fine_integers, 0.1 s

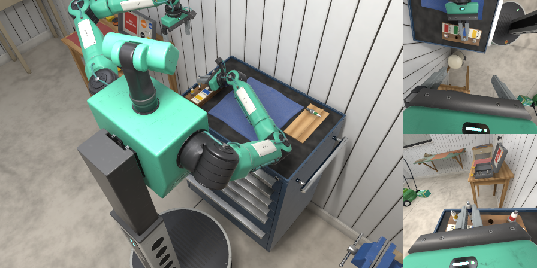R 527 256 1062, -17 90 -40, 98 19 0, 11. L 488 336 1284, -1 0 -100, -100 1 1, 110. Base. Camera -299 -613 2175, 41 46 -79, 68 -73 -7
52654,25597,106237,-13381,-16144,-8721,1088,48798,33584,128360,22127,-22277,-101,11000,0,0,0

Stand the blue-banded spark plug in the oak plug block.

52584,25597,106018,-13377,-16140,-8724,0,48798,33571,128364,22133,-22285,-116,11000,4,6,-1
